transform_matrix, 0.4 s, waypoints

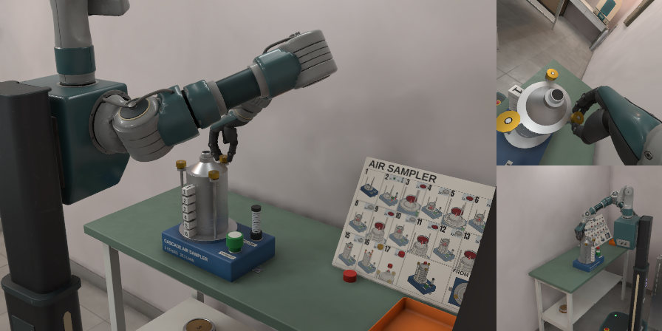R 482 -48 257, 0 1 -100, 13 99 1, 18, tips 13 31 123, 25 62 125, 6 66 125, -10 43 56, -22 42 51. Base. Camera -692 -896 772, 78 51 -35, 55 -84 -1
matrix: -0.992 0.129 -0.001 0.482 0.129 0.992 0.005 -0.048 0.002 0.005 -1.000 0.257; gripper: 0.018; thumb: 0.013 0.031 0.123; index: 0.025 0.062 0.125; middle: 0.006 0.066 0.125; ring: -0.010 0.043 0.056; little: -0.022 0.042 0.051
base: 0.000 0.000 0.000

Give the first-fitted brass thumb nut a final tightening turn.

matrix: -0.991 0.136 0.001 0.484 0.136 0.991 0.009 -0.049 0.000 0.009 -1.000 0.258; gripper: 0.022; thumb: 0.012 0.028 0.123; index: 0.025 0.064 0.125; middle: 0.006 0.067 0.125
